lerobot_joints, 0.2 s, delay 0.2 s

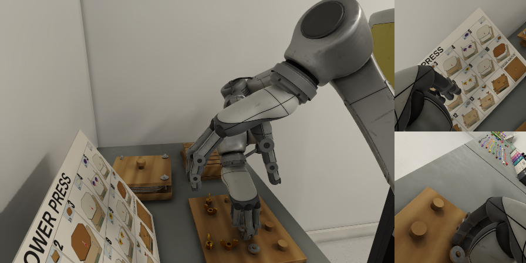R joints 54 33 -78 115 63 -51 -9, 455 67 30, 0 0 -100, -14 99 0, 28, tips 15 28 134, 26 72 135, 7 73 135, -11 43 71. L joints 35 43 -26 144 37 -115 62, 520 219 257, 0 0 -100, -100 0 0, 104, tips 9 10 133, 25 -112 135, 6 -113 135, -11 -113 131. Torso joints 738. Base. Camera 599 571 454, -5 -94 -33, -100 5 2
{"right_j1.pos": 54.3, "right_j2.pos": 32.7, "right_j3.pos": -77.6, "right_j4.pos": 114.8, "right_j5.pos": 63.5, "right_j6.pos": -51.0, "right_j7.pos": -8.9, "right_grip.pos": 27, "right_thumb_x.pos": 14.9, "right_thumb_y.pos": 28.4, "right_thumb_z.pos": 134.1, "right_index_x.pos": 25.7, "right_index_y.pos": 72.1, "right_index_z.pos": 135.4, "right_middle_x.pos": 6.8, "right_middle_y.pos": 72.6, "right_middle_z.pos": 135.3, "right_ring_x.pos": -10.8, "right_ring_y.pos": 43.2, "right_ring_z.pos": 71.2, "left_j1.pos": 34.7, "left_j2.pos": 43.3, "left_j3.pos": -25.8, "left_j4.pos": 144.4, "left_j5.pos": 37.4, "left_j6.pos": -115.5, "left_j7.pos": 62.1, "left_grip.pos": 100, "left_thumb_x.pos": 8.8, "left_thumb_y.pos": 10.0, "left_thumb_z.pos": 133.1, "left_index_x.pos": 24.9, "left_index_y.pos": -112.4, "left_index_z.pos": 134.9, "left_middle_x.pos": 6.5, "left_middle_y.pos": -112.6, "left_middle_z.pos": 135.3, "left_ring_x.pos": -11.3, "left_ring_y.pos": -113.2, "left_ring_z.pos": 131.3, "t1.pos": 737.8, "forward.pos": 0.0, "left.pos": 0.0, "turn_left.pos": 0.0}

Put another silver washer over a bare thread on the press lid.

{"right_j1.pos": 54.3, "right_j2.pos": 32.7, "right_j3.pos": -77.6, "right_j4.pos": 114.9, "right_j5.pos": 63.5, "right_j6.pos": -51.0, "right_j7.pos": -8.9, "right_grip.pos": 15, "right_thumb_x.pos": 15.9, "right_thumb_y.pos": 33.4, "right_thumb_z.pos": 134.1, "right_index_x.pos": 25.7, "right_index_y.pos": 64.9, "right_index_z.pos": 135.5, "right_middle_x.pos": 6.8, "right_middle_y.pos": 65.3, "right_middle_z.pos": 135.4, "right_ring_x.pos": -11.2, "right_ring_y.pos": 43.4, "right_ring_z.pos": 71.0, "left_j1.pos": 34.7, "left_j2.pos": 43.3, "left_j3.pos": -25.8, "left_j4.pos": 144.4, "left_j5.pos": 37.4, "left_j6.pos": -115.5, "left_j7.pos": 62.1, "left_grip.pos": 100, "left_thumb_x.pos": 8.8, "left_thumb_y.pos": 10.0, "left_thumb_z.pos": 133.1, "left_index_x.pos": 24.9, "left_index_y.pos": -112.4, "left_index_z.pos": 134.9, "left_middle_x.pos": 6.5, "left_middle_y.pos": -112.6, "left_middle_z.pos": 135.3, "left_ring_x.pos": -11.3, "left_ring_y.pos": -113.2, "left_ring_z.pos": 131.3, "t1.pos": 737.9, "forward.pos": 0.0, "left.pos": 0.0, "turn_left.pos": 0.0}
